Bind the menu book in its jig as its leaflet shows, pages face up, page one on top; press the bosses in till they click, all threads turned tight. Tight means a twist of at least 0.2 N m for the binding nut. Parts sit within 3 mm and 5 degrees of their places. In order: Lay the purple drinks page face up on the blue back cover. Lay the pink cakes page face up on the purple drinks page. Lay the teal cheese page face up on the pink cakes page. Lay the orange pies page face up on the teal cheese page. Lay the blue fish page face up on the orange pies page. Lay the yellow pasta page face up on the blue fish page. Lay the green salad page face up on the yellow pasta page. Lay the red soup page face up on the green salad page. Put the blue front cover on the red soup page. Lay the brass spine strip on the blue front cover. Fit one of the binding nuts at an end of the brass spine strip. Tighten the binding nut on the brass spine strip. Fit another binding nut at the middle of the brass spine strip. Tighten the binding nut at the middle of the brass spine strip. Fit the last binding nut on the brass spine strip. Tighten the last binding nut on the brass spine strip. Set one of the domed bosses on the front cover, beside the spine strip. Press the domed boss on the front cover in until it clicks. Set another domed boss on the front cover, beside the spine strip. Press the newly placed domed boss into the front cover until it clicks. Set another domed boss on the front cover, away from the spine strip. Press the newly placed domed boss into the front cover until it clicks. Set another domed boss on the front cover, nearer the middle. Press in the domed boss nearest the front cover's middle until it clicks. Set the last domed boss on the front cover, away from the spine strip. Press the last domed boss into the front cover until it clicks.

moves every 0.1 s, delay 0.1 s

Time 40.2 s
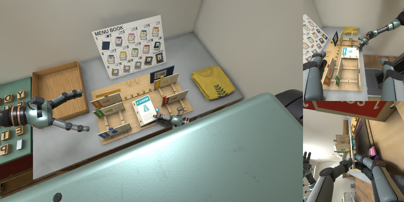C563 R505678316407522530525597505000t500492644i512507646m488507646e581618239 L434614301581550532537500407126t500575645i512426647m488426647e394610207

R501497499t500499500i500501500m500501500
R503496499t500498500i500502500m500502500
R512494496t500497500i500503500m500503500
R522492493501500500500t500497499i500504499m500504499
R524485493505497499500t500494500i500506500m500506500
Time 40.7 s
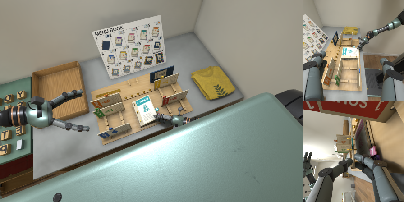C563 R508676315407523530525597505004t500489645i512510647m488510646e586615238 L434614301581550532537500407126t500575645i512426647m488426647e394610207

R519477497509494499500
R507469503515490500500t500496501
R497462508521485500500i500502500m500502500
R488463513524484499500
R483465515525483499500
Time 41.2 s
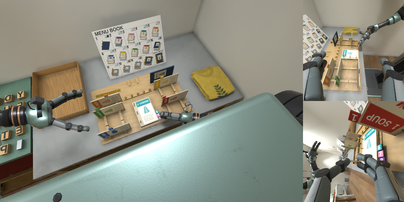C563 R513661316403518518523591535016t500483645i512516647m488516646e597610245 L434614301581550532537500407126t500575645i512426647m488426647e393610207

R479471516525483499500
R474475518525483499500
R469480520524483499500
R466486521523484499500
R462491523523484499500
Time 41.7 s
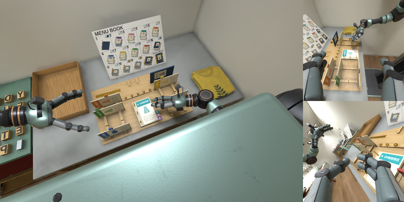C563 R499648326402518495507564577016t500483645i512516646m488516646e585620260 L434614301581550532537500407126t500575645i512426647m488426647e393610207

R461496523522484499500
R460499523522485499500
R460504523522485498500
R460510524522486498500
R460514525521486498500
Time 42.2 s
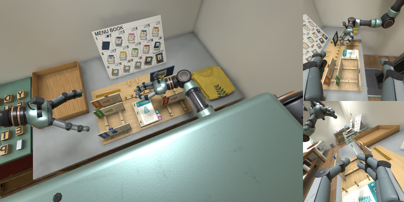C563 R478648338406526476483528595016t500483645i512516646m488516646e557625280 L434614300581550532537500407126t500575645i512426647m488426647e393610207

R461520525520487498500
R463525522517489499500
R469526510511492499500
R474524500506496499500
R480522494
